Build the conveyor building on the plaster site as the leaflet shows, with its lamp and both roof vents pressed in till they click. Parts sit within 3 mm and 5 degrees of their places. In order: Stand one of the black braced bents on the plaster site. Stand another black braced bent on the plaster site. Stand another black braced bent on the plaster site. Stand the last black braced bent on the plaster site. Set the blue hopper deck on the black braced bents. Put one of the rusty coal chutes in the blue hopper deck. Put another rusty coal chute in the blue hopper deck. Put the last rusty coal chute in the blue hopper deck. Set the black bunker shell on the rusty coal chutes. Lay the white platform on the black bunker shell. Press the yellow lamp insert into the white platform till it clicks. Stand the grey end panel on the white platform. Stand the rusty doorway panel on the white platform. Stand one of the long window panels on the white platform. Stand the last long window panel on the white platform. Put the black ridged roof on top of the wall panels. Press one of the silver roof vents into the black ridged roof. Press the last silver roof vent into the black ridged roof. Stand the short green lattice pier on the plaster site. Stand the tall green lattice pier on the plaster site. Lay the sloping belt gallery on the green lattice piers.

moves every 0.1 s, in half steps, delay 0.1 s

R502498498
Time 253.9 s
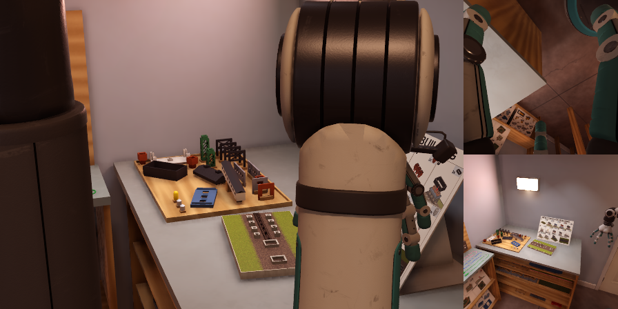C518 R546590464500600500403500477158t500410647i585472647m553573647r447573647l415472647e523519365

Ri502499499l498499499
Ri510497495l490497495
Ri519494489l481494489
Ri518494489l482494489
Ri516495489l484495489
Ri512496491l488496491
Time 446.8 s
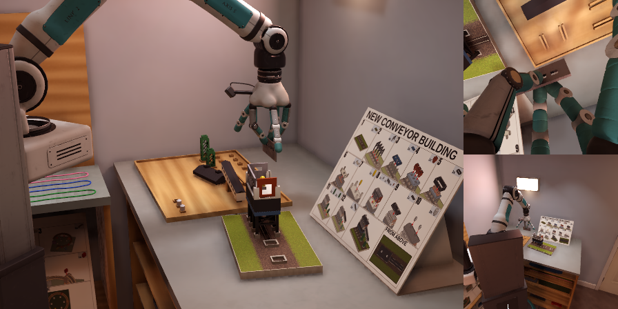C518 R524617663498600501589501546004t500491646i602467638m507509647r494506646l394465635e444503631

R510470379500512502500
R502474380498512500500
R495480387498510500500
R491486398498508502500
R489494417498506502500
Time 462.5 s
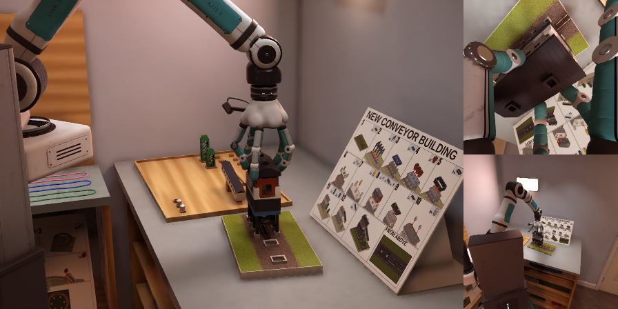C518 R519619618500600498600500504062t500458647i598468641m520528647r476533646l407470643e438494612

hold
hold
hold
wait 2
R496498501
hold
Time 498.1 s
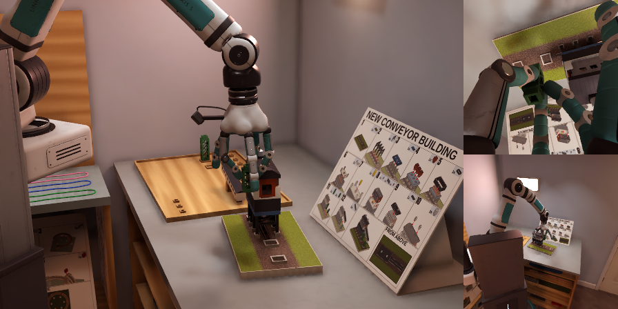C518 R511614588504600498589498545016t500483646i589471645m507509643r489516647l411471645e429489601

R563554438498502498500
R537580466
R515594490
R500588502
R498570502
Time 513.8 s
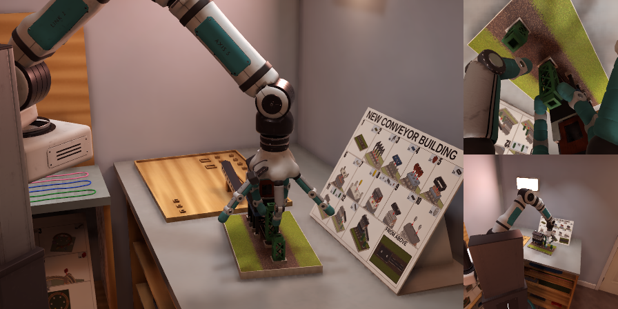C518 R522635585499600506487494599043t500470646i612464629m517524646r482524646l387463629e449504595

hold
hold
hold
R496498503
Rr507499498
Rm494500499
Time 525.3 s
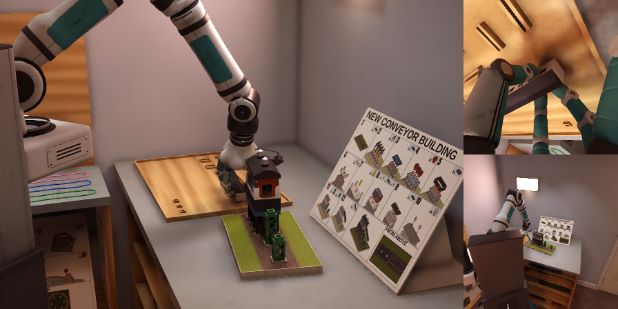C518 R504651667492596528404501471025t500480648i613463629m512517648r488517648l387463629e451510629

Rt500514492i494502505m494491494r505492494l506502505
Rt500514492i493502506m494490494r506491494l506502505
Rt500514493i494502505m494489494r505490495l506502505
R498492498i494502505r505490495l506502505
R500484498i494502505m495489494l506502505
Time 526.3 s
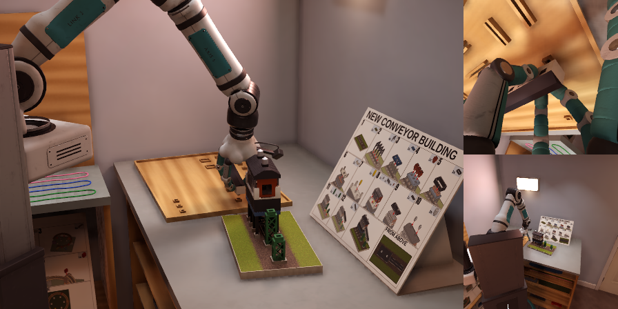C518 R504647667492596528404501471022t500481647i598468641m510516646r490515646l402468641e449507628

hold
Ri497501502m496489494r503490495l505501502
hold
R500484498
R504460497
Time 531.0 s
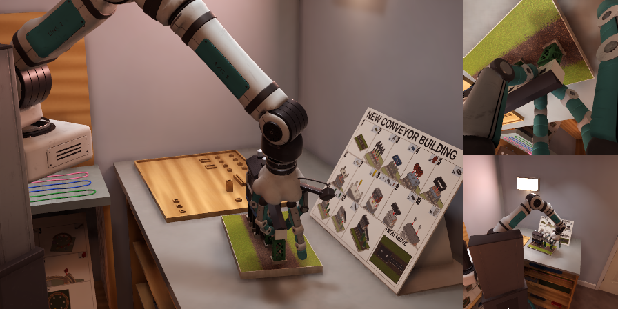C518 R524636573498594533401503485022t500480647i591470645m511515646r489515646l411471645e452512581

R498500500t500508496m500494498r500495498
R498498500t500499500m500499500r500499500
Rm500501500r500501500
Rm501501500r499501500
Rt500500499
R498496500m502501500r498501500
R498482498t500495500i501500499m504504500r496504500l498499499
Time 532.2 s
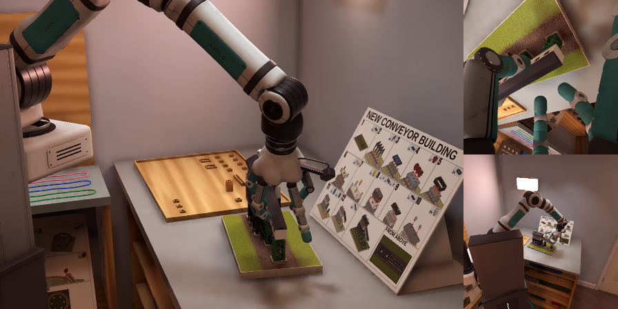C518 R522621570498594533401503485054t500464646i607465634m520528646r480528646l396466636e446505582

R457422482l492497493
R455440485i504499496
R470468490l498499498
hold
Rl495499496
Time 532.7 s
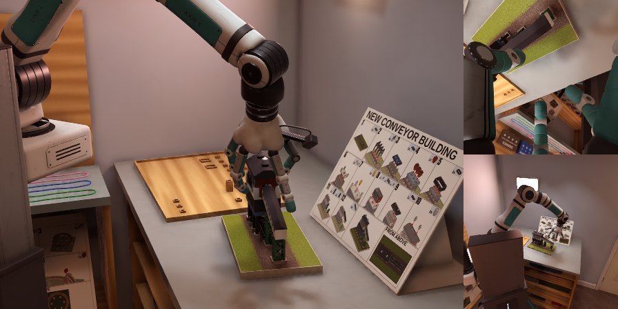C518 R514608567498594533401503485067t500458647i612464630m524534646r476533647l392465634e437497583

hold
Rl496499496
Rl497499497
R485498496l497499497
R466498489
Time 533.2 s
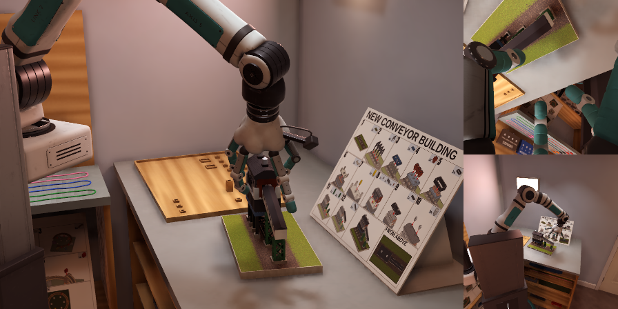C518 R514609566498594533401503485068t500458647i613464629m525534646r476534647l390465632e436497583

R443498482
R424498477
R415498474
R413498473
R419498476
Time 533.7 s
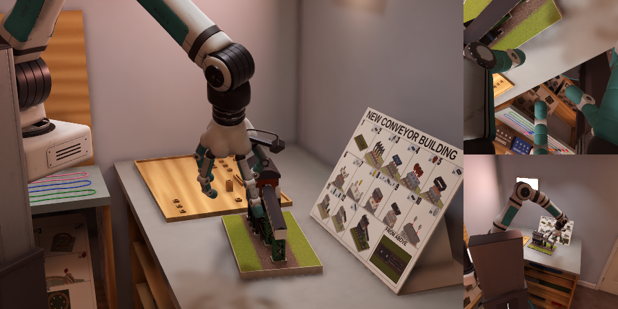C518 R497609561498594533401503485068t500458647i613464629m525534646r476534647l389464631e428491583

R433498482
R454500489
R479500495
hold
hold
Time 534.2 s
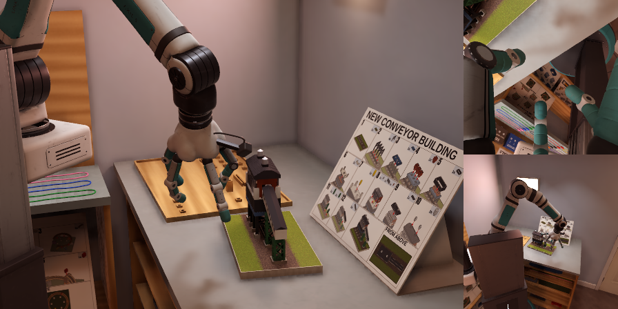C518 R485609557498594533401503485068t500458647i613464629m525534646r476534647l389464631e420488583

hold
hold
hold
hold
hold
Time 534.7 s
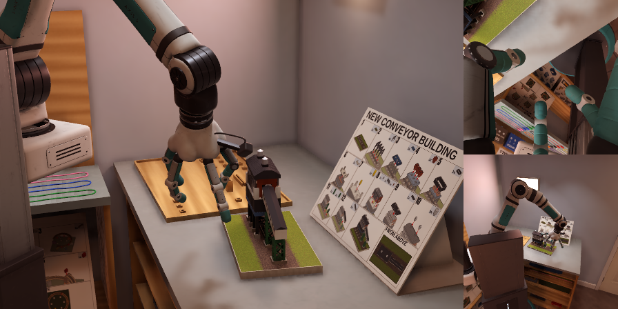C518 R485609557498594533401503485068t500458647i613464629m525534646r476534647l389464631e420488583

hold
hold
hold
hold
hold
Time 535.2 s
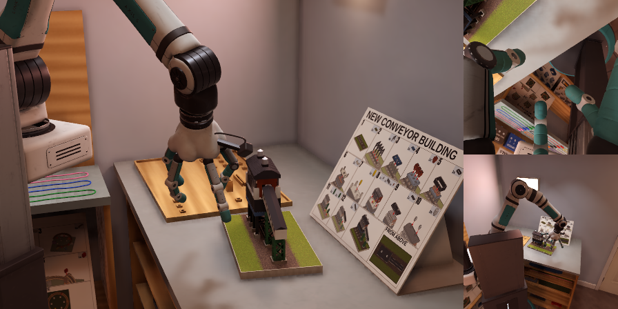C518 R485609557498594533401503485068t500458647i613464629m525534646r476534647l389464631e420488583

done
